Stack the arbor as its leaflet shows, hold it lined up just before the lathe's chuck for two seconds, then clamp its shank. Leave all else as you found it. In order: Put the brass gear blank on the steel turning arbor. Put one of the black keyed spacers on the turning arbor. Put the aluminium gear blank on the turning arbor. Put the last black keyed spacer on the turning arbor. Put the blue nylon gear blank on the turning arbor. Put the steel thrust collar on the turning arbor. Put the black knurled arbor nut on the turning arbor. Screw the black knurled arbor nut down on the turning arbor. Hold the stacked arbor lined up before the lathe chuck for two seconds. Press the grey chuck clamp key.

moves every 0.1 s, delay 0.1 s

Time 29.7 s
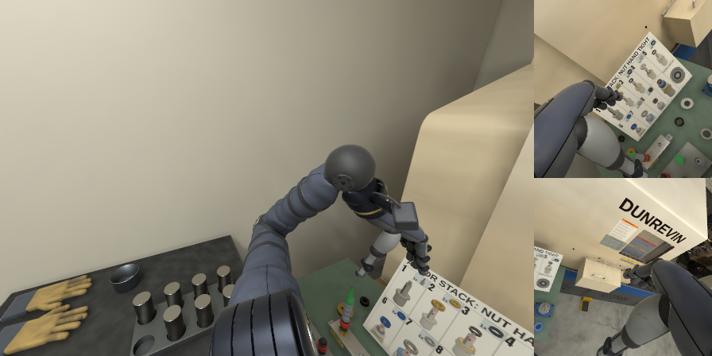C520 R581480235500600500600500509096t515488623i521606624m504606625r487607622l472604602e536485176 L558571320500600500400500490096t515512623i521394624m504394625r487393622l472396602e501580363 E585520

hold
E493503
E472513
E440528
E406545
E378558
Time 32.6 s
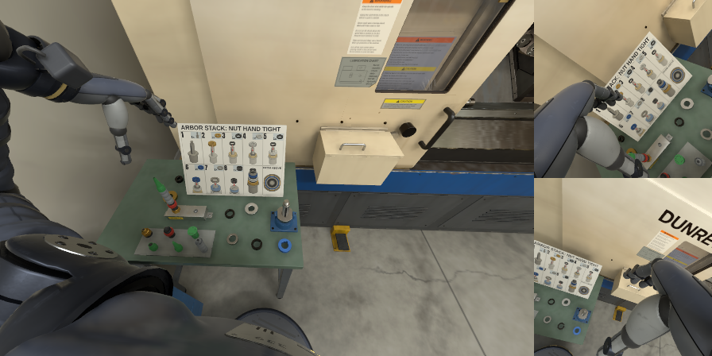C550 R514476312477597494515509598096t515488623i521606624m504606625r487607622l472604602e566476245 L443559324500600500464500407096t515512623i521394624m504394625r487393622l472396602e379568293 E522550

R462508500494487525500e518512518
R462504496493487529500e520516519
R463497492491488532500e521518520
R465489488488489534500e521519521
R471481485485490536500e523522521
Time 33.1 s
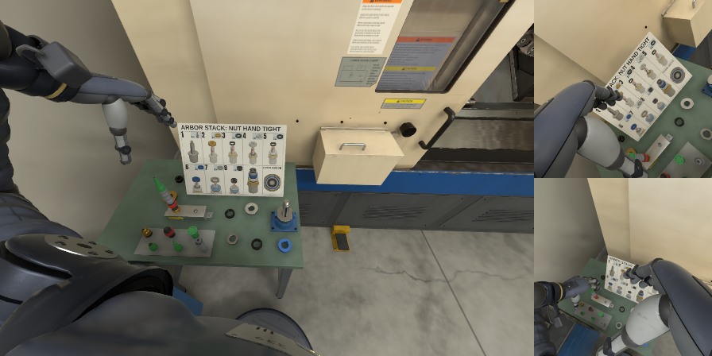C550 R492478310439575474484521597096t515488623i521606624m504606625r487607622l472604602e576483255 L443559324500600500464500407096t515512623i521394624m504394625r487393622l472396602e379568293 E522550

R479473483482491539500e525526521
R490465484478492541500e526530521
R503459488474493542500e527533520
R518455494470494543500e527536519
R532453501466494543500e527540518
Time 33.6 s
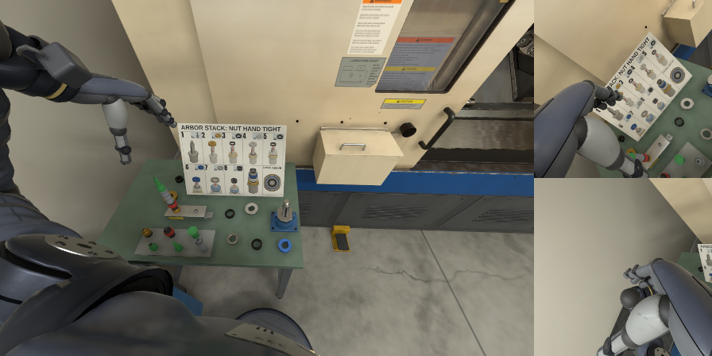C550 R482460302415505447451530582096t515488623i521606624m504606625r487607622l472604602e588497266 L443559324500600500464500407096t515512623i521394624m504394625r487393622l472396602e379568293 E522550

R547456510463494542500e527543516
R559463519460494541500e527546513
R569474528458494540500e525549510
R576488535456493539500e524551507
R579504541455492537500e523552503
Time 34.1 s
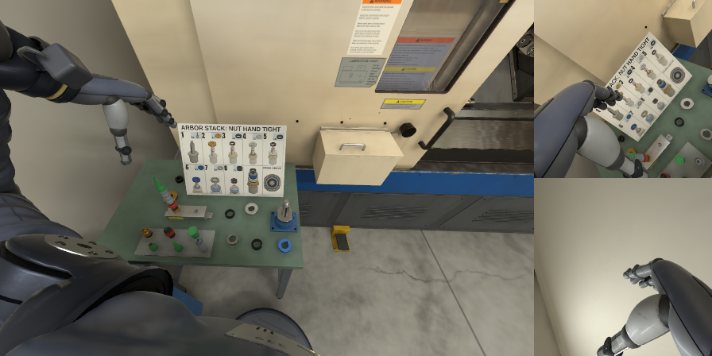C550 R509435309451418470420528553096t515488623i521606624m504606625r487607622l472604602e602520273 L443559324500600500464500407096t515512623i521394624m504394625r487393622l472396602e379568293 E522550

R578521543454491535500
R573539542454491534500
R566554538454490532500e517555492
R558567532454490529500e515555488
R550579524454490527500e514553483
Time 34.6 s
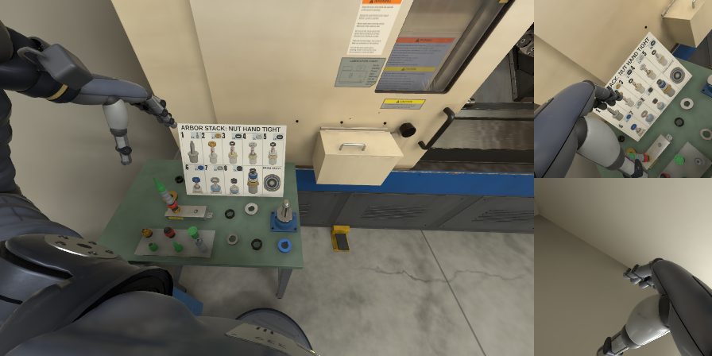C550 R551450335509413548403503524096t515488623i521606624m504606625r487607622l472604602e613548272 L443560324500600500464500407096t515512623i521394624m504394625r487393622l472396602e379569293 E522550

R543589514453491526500e513550478
R539594504454492525500e512548473
R537596494457495525500e511546468
R537592487460499525500e510541464
R538586482463503525500e510534460
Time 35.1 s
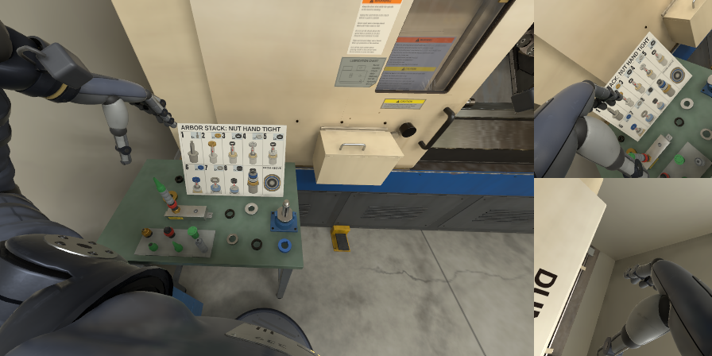C550 R575500342523487596406472519096t515488623i521606624m504606625r487607622l472604602e620574258 L443559324500600500464500407096t515512623i521394624m504394625r487393622l472396602e379568293 E522550

R540579478466506526500e509529457
R540572475469510526500e508523456
R539565472472513524500e507517456
R537559470474516523500e506512456
R534552468476517522500
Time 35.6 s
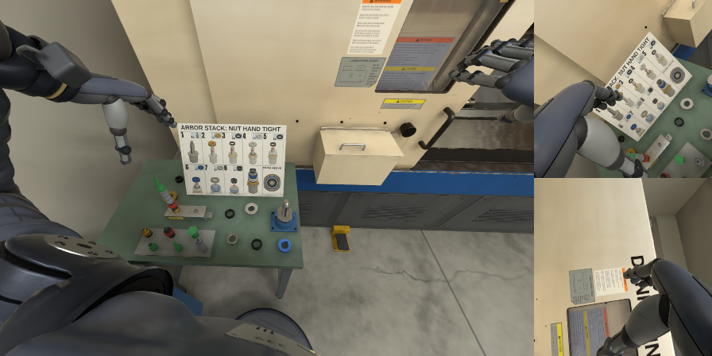C550 R596544329523554581429453552096t515488623i521606624m504606625r487607622l472604602e625589235 L443559324500600500464500407096t515512623i521394624m504394625r487393622l472396602e379568293 E522550

R530546467477517520500
R525542467479517518500
R521537468481517516500
R518532468483517514500e503493468
R514527469484516512500e503490471
